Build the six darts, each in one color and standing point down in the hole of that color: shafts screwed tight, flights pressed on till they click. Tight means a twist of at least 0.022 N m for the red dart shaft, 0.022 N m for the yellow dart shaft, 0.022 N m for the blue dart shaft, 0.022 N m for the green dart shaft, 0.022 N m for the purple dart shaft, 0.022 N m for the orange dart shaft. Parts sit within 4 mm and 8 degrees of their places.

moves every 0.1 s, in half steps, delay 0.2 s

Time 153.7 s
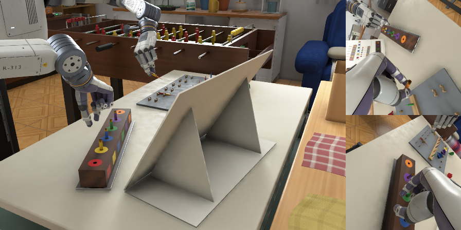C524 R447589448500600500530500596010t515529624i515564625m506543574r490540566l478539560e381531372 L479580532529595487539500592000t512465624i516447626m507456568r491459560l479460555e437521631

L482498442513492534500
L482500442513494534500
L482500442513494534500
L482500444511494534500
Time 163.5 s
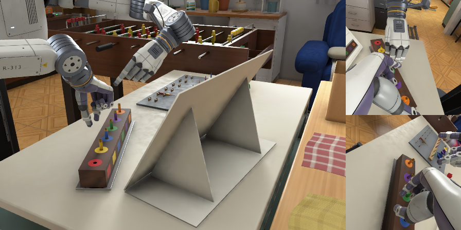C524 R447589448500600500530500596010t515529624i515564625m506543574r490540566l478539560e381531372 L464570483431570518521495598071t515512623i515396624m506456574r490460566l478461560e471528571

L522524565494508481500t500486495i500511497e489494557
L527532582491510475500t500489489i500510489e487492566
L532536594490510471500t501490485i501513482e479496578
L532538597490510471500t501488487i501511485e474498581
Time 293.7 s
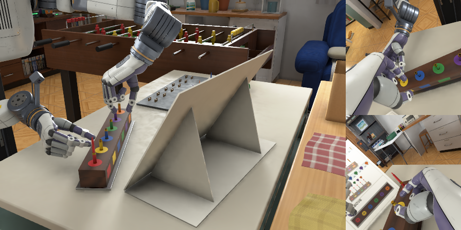C524 R448592425596527496496500400008t515530624i515564626m507543574r490540566l479539560e323598446 L469577441501600500598499518011t516472624i515435625m506457575r490460566l479461560e482527518

L545500599500474500500e494496609
L543500599500474502500e487490607
L543502599500474502500
L543502599500474500500
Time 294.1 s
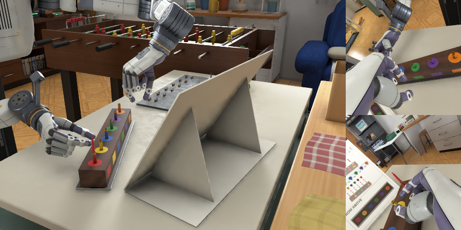C524 R448592425596527496496500400008t515531624i515564626m507543574r490540566l479539560e323598447 L478577461500600500593500536011t516472624i515435625m506457575r490460566l479461560e482526542

L543500597500474500500
L545500599502474500500
L545500599502474500500
L543502597500474500500
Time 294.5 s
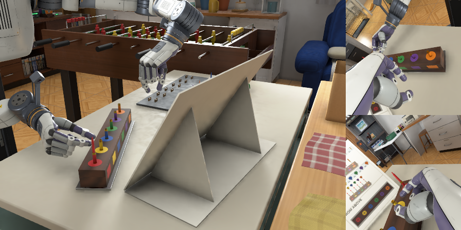C524 R448592425596527496496500400008t515531624i515564626m507543574r490540566l479539560e323598447 L487577482500600500585500553011t516472624i515435625m506457575r490460566l479461560e477524562

L543504597500474502500
L542512595500474502500
L542522593500474500500
L542534593502476500500
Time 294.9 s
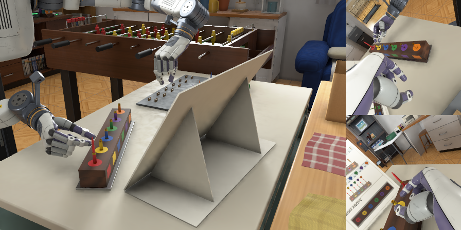C524 R448592425596527496496500400008t515531624i515564626m507543574r490540566l479539560e323598447 L496578502500600500573500568011t516472624i515435625m506457575r490460566l479461560e469521578

L539540592502476500500
L539546590500476500500
L538546586500476500500
L535544581500480500500
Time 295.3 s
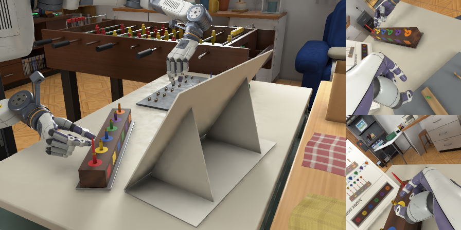C524 R448592425596527496496500400008t515531624i515564626m507543574r490540566l479539560e323598447 L504585521499600500560500580011t516472624i515435625m506457575r490460566l479461560e462519588

L531538569500482500500
L523526550502486500500
L515516532502492498500
L505508513
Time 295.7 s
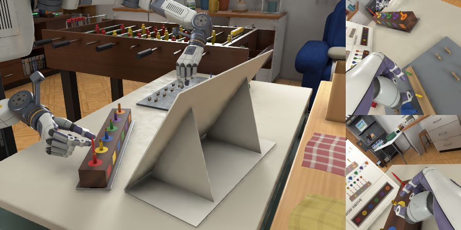C524 R448592425596527496496500400008t515530624i515564626m507543574r490540566l479539560e323598447 L511593537499600500548501588011t516472624i515435625m506457575r490460566l479461560e459518591

hold
L500500500500500500500
hold
hold
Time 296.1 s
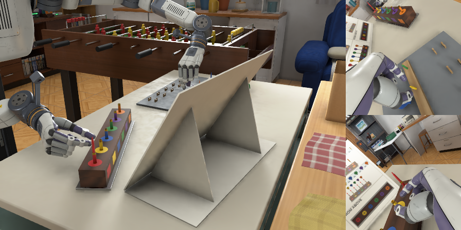C524 R448592425596527496496500400008t515530624i515564626m507543574r490540566l479539560e323598447 L512595540500600500546500589011t516472624i515435625m506457575r490460566l479461560e459518592

L500506498
L499514496
L498522498500498500500
L498528498
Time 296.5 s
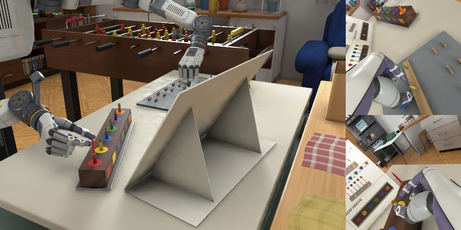C524 R448592425596527496496500400008t515531624i515564626m507543574r490540566l479539560e323598447 L512596540500600500546500589011t516472624i515435625m506457575r490460566l479461560e459518591

L500526500
L500520500
L500514502
L500508500
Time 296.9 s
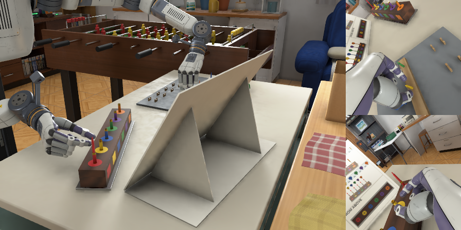C524 R448592425596527496496500400008t515530624i515564626m507543574r490540566l479539560e323598447 L512601539500600500545500589011t516472624i515435625m506457575r490460566l479461560e460519590

hold
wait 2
Lt499495500i500504500
L500500500
Lt500495500i500504500
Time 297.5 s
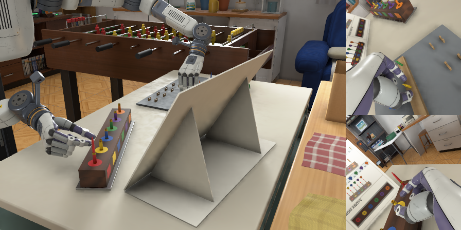C524 R448592425596527496496500400008t515530624i515564626m507543574r490540566l479539560e323598447 L512602539500600500545500589011t516472624i515435625m506457575r490460566l479461560e460520590

Lt500495500i500505500
Lt500495500
Lt500495500i501505500
Lt500495500i501505500
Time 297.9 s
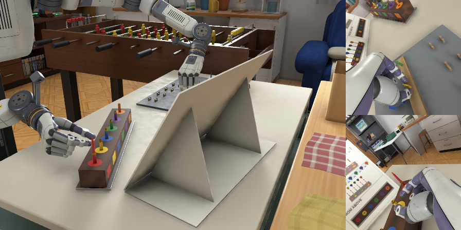C524 R448592425596527496496500400008t515530624i515564626m507543574r490540566l479539560e323598447 L512602539500600500545500589003t515466624i516440625m506457575r490460566l479461560e460520590

Lt500495500i501505500
Lt500499499i500502499
Lt501495498i501505498m500500498r500500499l500499499
Lt501493497i501507497m500500497r500500497l500500497
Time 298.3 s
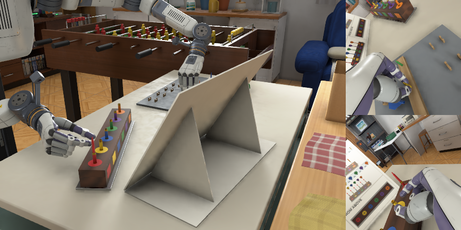C524 R448592425596527496496500400008t515530624i515564626m507543574r490540566l479539560e323598447 L512602539500600500545500589000t515461625i516444626m506457575r490460566l479461560e460520590

Lt501492498
L500498500m500500497r500500497l501500497
L500496500m500500497r500500497l501499497
L500486500m500500497
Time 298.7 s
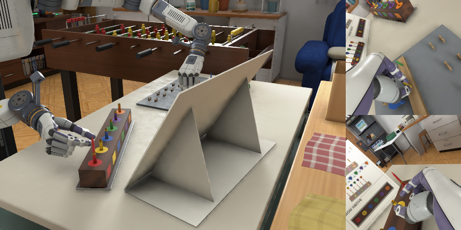C524 R448592425596527496496500400008t515531624i515564626m507543574r490540566l479539560e323598447 L512602539500600500545500589000t515461624i516445625m506456572r490460563l479461557e460520590

L500476500m500500497r500500497l500500498
L500470500m500500497l500500498
L500472500
L500478500m500500497r499499498l500499499
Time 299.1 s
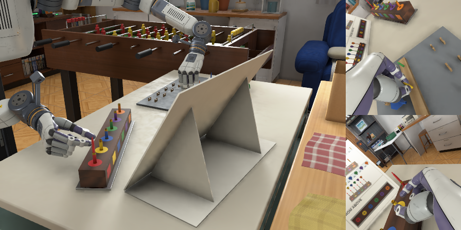C524 R448592425596527496496500400008t515530624i515564626m507543574r490540566l479539560e323598447 L512600539500600500545500589000t515461625i516445625m507456569r490460560l479460555e460519591

hold
hold
hold
L496496493500496500500m500499499r500498499l500499499
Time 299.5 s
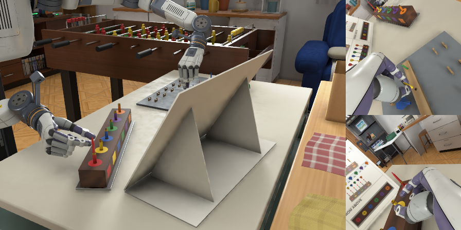C524 R448592425596527496496500400008t515530624i515564626m507543574r490540566l479539560e323598447 L512595539500600500545500589000t515461625i516445625m507456565r490459558l479460553e459518592

L490490482500490500500
L483480467500482500500
L476470454500476500500
L471462439500468500500
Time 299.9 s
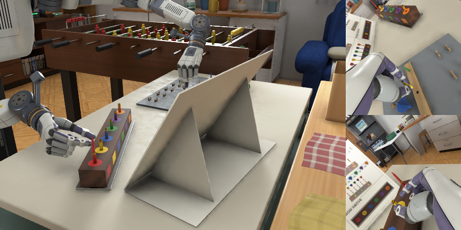C524 R448592425596527496496500400008t515530624i515564626m507543574r490540566l479539560e323598447 L510594537500600500541500591000t515461625i516445625m507455564r490457557l478459552e458517592

L467458431500464500500
L465458428500462500500
L462456426498462500500
L463462428498460500500
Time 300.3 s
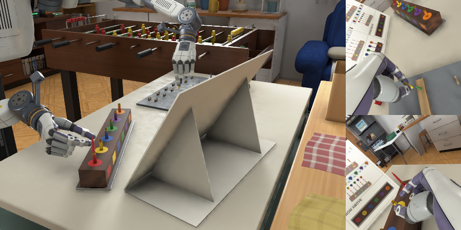C524 R448592425596527496496500400008t515531624i515564626m507543574r490540566l479539560e323598447 L504586524500600501519499598000t515461625i516445625m507455564r490457557l478459552e454513596

L465470428498460500500
L465482428500462502500
L462490426500462502500
L462496426498460500500
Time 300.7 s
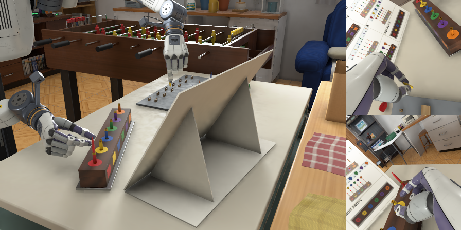C524 R448592425596527496496500400008t515531624i515564626m507543574r490540566l479539560e323598447 L497579509500600500491500600000t515461625i516445625m507455564r490457557l478459552e452511598

L465498428498460500500
L462500426498460500500
L464500426500460500500
L464500426500460500500
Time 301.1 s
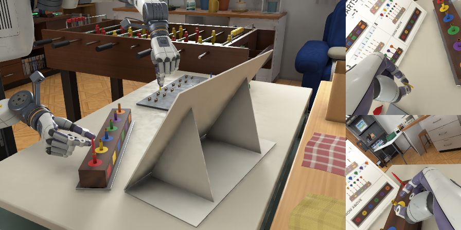C524 R448592425596527496496500400008t515530624i515564626m507543574r490540566l479539560e323598447 L489578494499600500465500594000t515461625i516445625m507455564r490457557l478459552e456514594

L467500427500460500500e552538434
L465500428500460500500e554540424
L465500428500460498500e552548407
L464500426500460498500
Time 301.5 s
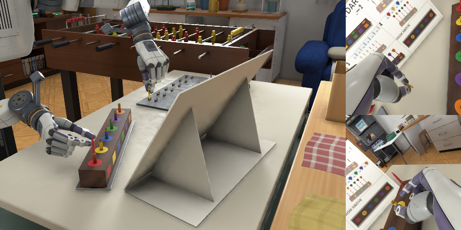C524 R448592425596527496496500400008t515530624i515564626m507543574r490540566l479539560e323598447 L482578479499600500440500580000t515461625i516445625m507455564r490457557l478459552e465522584

L464500426498462500500
L462500426500462500500
L463502428500462500500
L462506426500460500500
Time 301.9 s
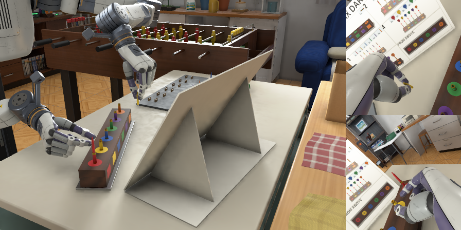C524 R448592425596527496496500400008t515531624i515564626m507543574r490540566l479539560e323598447 L475578463500600498420501560000t515461625i516445625m507455564r490457557l478459552e475533564

L465508428500460500500
L465510428502462500500e495532366
L465512428502462500500e486524372
L462514426500462500500e482506373
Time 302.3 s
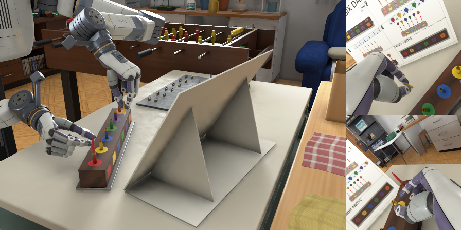C524 R448592425596527496496500400008t515530624i515564626m507543574r490540566l479539560e323598447 L467579448500600498407501536000t515461625i516445625m507455564r490457557l478459552e479543537

L463514428500462498500e482488381
L466512436500466498500e480476394
L472508444500470500500e479470410
L480506461500478500500e485472438
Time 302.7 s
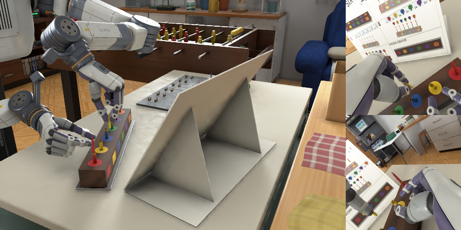C524 R448592425596527496496500400008t515530624i515564626m507543574r490540566l479539560e323598447 L461582435501600498401501512000t515461625i516445625m507455564r490457557l478459552e476544511

L487504476500486500500e490478459
L496502489500494500500
L499500496
hold
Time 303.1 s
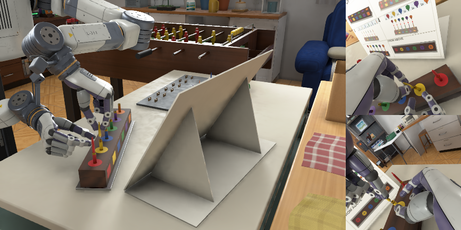C524 R448592425596527496496500400008t515530624i515564626m507543574r490540566l479539560e323598447 L456583426501600499400501495000t515461625i516445625m507455564r490457557l478459552e472539497

hold
R504502501t500501500i500498500 L502502500e502492498
R510504500i500499500 L502504498500500502500e504486497
R516504501 L502504500503500504500e504484497
R520504498 L502506500e504486497
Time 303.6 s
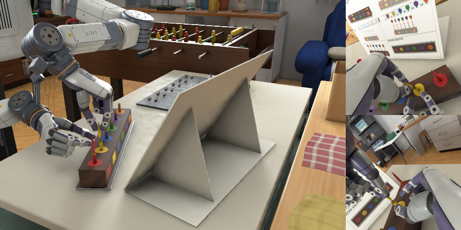C524 R449593425596527496496500400008t515531624i515563626m507543574r490540566l479539560e323598447 L456583426501600499400501495000t515461625i516445625m507455564r490457557l478459552e472538496

R520504500 L500506500e504486499
R518506500 L498506500e504486499
R514504499 L498502500e504484499
R510504498 L498504502e504484499
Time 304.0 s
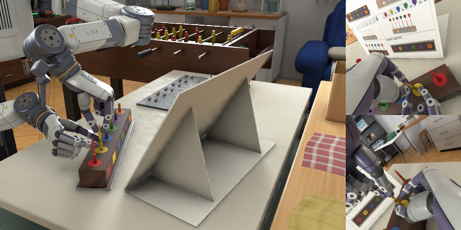C524 R452594425596527496496500400007t515531624i515563626m507543574r490540566l479539560e327598447 L456585426500600500400500495000t515461625i516445625m507455564r490457557l478459552e473535496

R506500499
L500502500
hold
hold
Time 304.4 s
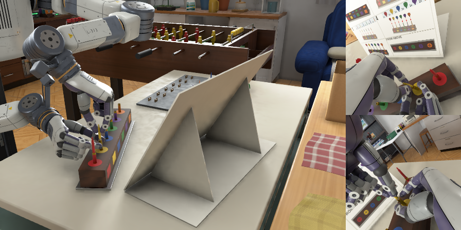C524 R455594425596527496496500400007t515531624i515563626m507543574r490540566l479539560e329598447 L456585426500600500400500495000t515461625i516445625m507455564r490457557l478459552e474532495

Rt500504500i501494500
hold
Rt500504500i501494500
Rt500504500i501494500
Rt500504500i501494500
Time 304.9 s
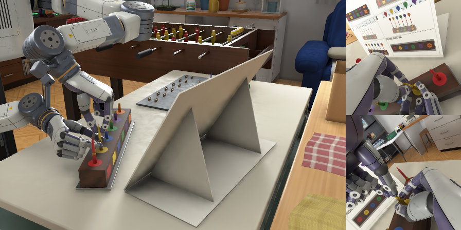C524 R455594425596527496496500400002t515534624i516559626m507543574r490540566l479539560e329598447 L456585426500600500400500495000t515461625i516445625m507455564r490457557l478459552e474532495

Rt500502500i500499499
Rt500504499i500494498m500500499
Rt501507497i501491496m500500497r500500497l500500497
hold
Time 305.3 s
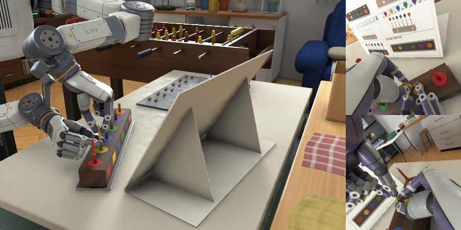C524 R455594425596527496496500400000t515536625i516556627m507543574r490540566l479539560e329598447 L456585426500600500400500495000t515461625i516445625m507455564r490457557l478459552e474532495

Rt501507498i502490497m500500497r500500497
Rm500500497r500500497l501500498
Rm500500497l501501498
Rm500500497r500500497l501501498
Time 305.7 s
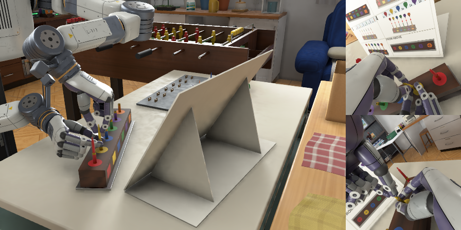C524 R455594425596527496496500400000t515537624i516555626m507543571r490540563l479539557e329598447 L456585426500600500400500495000t515461625i516445625m507455564r490457557l478459552e474532495

Rm500500497l500500498
hold
Rm500500497r500501498l500500498
L500502500500526500500e513472514
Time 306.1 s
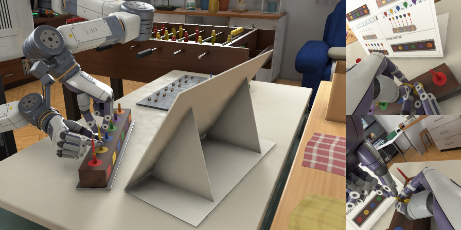C524 R455594425596527496496500400000t515537624i517555626m507543568r490540560l479540555e329598447 L456585426500600500400500495000t515461625i516445625m507455564r490457557l478459552e474532495

L502502500500568500500e529448543
L502502500500602502500
Rm500501499r499502499l500501499 L502502502500614502500
L500502502498618500500
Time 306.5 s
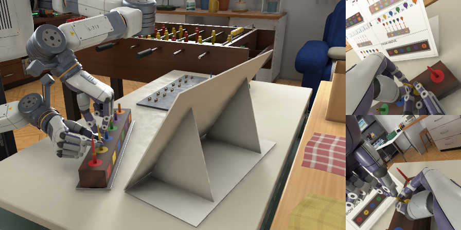C524 R455594425596527496496500400000t515537624i517555626m507543565r490541558l479540553e329598447 L456585425500600500401500516000t515461625i516445625m507455564r490457557l478459552e476527499

L500502500498618500500
L500502500498612500500e513472575
L500504498498604502500e509444545
Re498502500 L498504500498594502500e502416512
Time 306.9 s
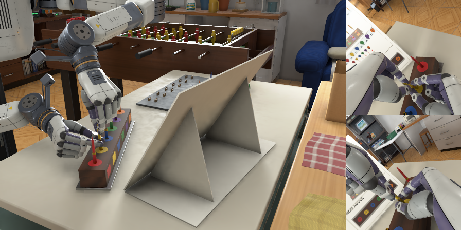C524 R455594425596527496496500400000t515537624i517555626m507544564r490542557l478541552e329598447 L456585426500600501444499583000t515461625i516445625m507455564r490457557l478459552e483521518

L500502500498580502500t502493497i501506498e496416493
L502500500498564500500
Rt500505498i500494498m500500501r500500501l500500501 L502502498500558500500
Ri500495498m500500502r500499502 L502502498500558500500
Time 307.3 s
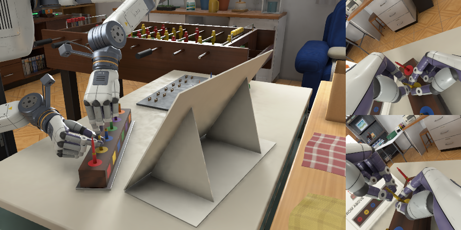C524 R455594425596527496496500400000t515537624i517554626m507544564r490542557l478541552e329598447 L456585426500600500508499600000t514460624i516444625m507455564r490457557l478459552e483507522

Rm500500503l501499502 L500502498500566502500
Rt501505499r500499502 L498502500500572502500
R500502500 L498500500500578502500e495548468
L498500500500590500500
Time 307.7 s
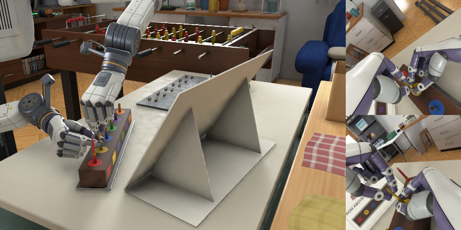C524 R455594425596527496496500400000t515536624i516555626m507544566r490542559l478541553e329599447 L456585425500600500548499588000t516460624i516445625m507455564r490457557l478459552e483511521

L498500498500604500500e481534426
L498502500500614500500
L498502500500618500500e464510393
L498502500500618500500
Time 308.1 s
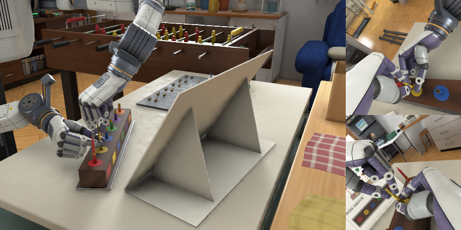C524 R455594425596527496496500400000t515536625i516554626m507544567r490541560l479540554e329599447 L456585425500600500591500542000t516460624i516445625m507455564r490457557l478459552e481520511

L500500502500616498500e454494397
L500500502502616498500
L500500502502616498500
L500500502502614498500e459484439
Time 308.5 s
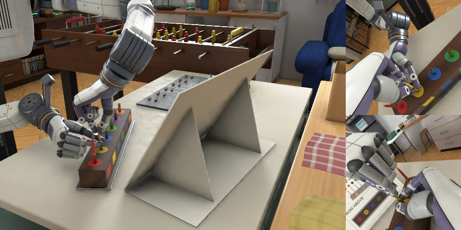C524 R455594425596527496496500400000t516536625i516554626m507544567r490541560l479540554e329598447 L455585425499600499592500461000t515460624i516445625m507455564r490457557l478459552e473521491

L502500502502610498500
Rt500507498 L502500502502574500500
Rt500508498i501494499 L500500502502532500500
Ri501494498 L502500502
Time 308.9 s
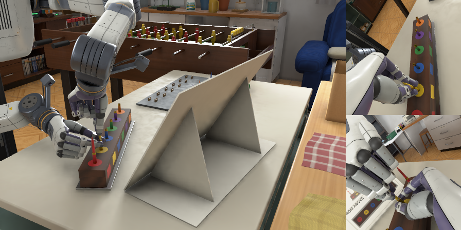C524 R455594425596527496496500400000t516536625i516554626m507544567r490541560l479540554e329599447 L455585425500600499544500410000t515461624i516445625m507455564r490457557l478459552e465519478

Rt500509497i501493497m500500499r500501499
Ri501492497r500501498l500501499 Lt501494499i501505499
Rm500500498 Lt500498499i500502499
Rl500501499 Lt500501500i500499500
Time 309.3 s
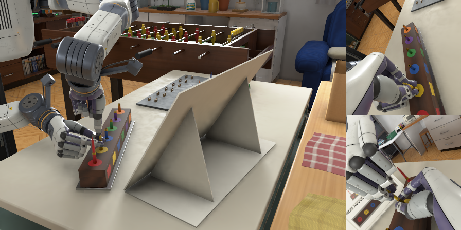C524 R455594425596527496496500400000t515536625i516554626m507544567r490541560l479540554e329599447 L455585426500600500522500402000t515461624i516445625m507455564r490457557l478459552e464518477

Lt500503500i499497500
Lt501503500i500496500
hold
Lt500502500i500498500m500500501r500500501l500500501
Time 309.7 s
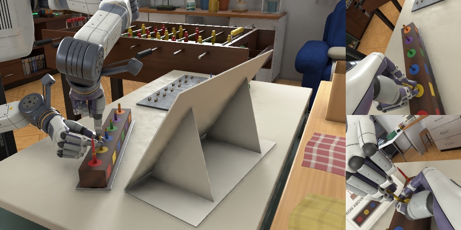C524 R455594425596527496496500400000t515536624i516554626m507545565r490542558l478541553e329599447 L456585426500600500522500402000t515463624i516443625m507455564r490457557l478459552e464518477

Lm500499503r500500502l500500503
L500500500498496500500t499502500i499499500m500501506r500503504l501502505
L500500500498458500500m500500505r500501503l500501503e510504510
Re500500498 L500500498500414500500l500501502
L502500498500390500500m500500502r500500502l500500502
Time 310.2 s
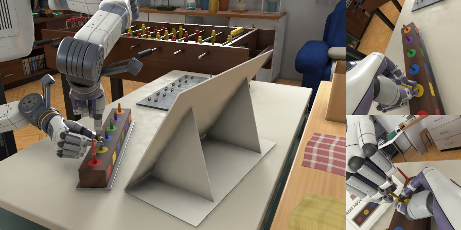C524 R455594425596527496496500400000t515537624i516554626m507545565r490542558l478541553e329599447 L455585426500600500523500403003t515466624i516441625m507455567r490458559l478459555e464518477

L502500500500384500500m499500502
L500502502500382502500r500500502e549514578
L502500500498384502500m500500502r500500502l500500501
L502500500498384500500m500500502r500500502e548500602
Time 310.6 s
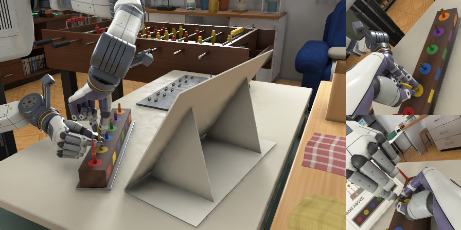C524 R455594425596527496496500400000t515537624i516554626m507545565r490542558l478541553e329599447 L455585425501600500580500440004t515467624i516440625m507456571r490459562l478460557e470521485

L500500500498382500500r500500502
L500498500498382500500m500501501r500500502l501500501e534486607
L500500500498384500500m500501501e527474599
Re500500500 L500498500498400500500r500501501l501501501e517452570
